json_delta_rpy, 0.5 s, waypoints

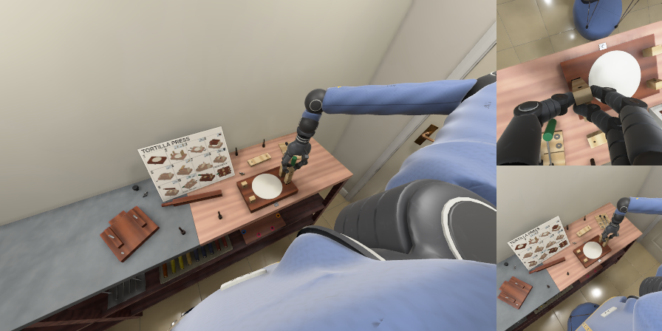R 499 -527 1033, -3 12 -99, 43 90 10, 7, tips 0 -17 175, 15 26 179, -15 0 170. Base. Head -30 49. Camera 122 -49 1704, 57 -32 -75, -50 -87 0

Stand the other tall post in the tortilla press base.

{"arm": {"position": {"x": -0.7, "y": -0.1, "z": -11.8}, "rotation": {"roll": -0.2, "pitch": 0.1, "yaw": -0.1}, "grip": 0.00, "thumb": {"thumb_x": 0.0, "thumb_y": 20.2, "thumb_z": -9.1}, "index": {"index_x": 0.0, "index_y": -35.8, "index_z": -16.0}, "middle": {"middle_x": 0.0, "middle_y": -1.6, "middle_z": -1.1}}}
